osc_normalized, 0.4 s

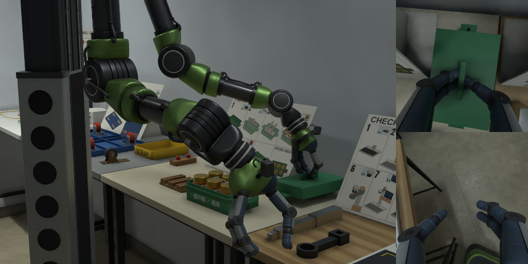R 425 -552 152, 22 -47 -86, -90 -43 0, 53, tips 0 -36 146, 12 35 147, -12 34 147. L 610 156 80, 22 22 -95, 64 -77 -3, 6, tips 0 11 144, 12 -12 147, -12 -12 146. Base. Camera 350 -1375 507, -5 98 -19, 100 5 0

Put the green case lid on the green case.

[0.000, 0.000, 0.000, 0.000, 0.000, 0.000, 0.15, 0.000, 0.000, 0.000, 0.000, 0.000, 0.000, 0.000, 0.000, 0.000, -0.310, -0.246, 0.360, -0.001, -0.016, -0.428, 1.00, 0.000, -0.046, -0.033, 0.000, 0.042, -0.030, 0.000, 0.047, -0.029, 0.000, 0.000, 0.000]
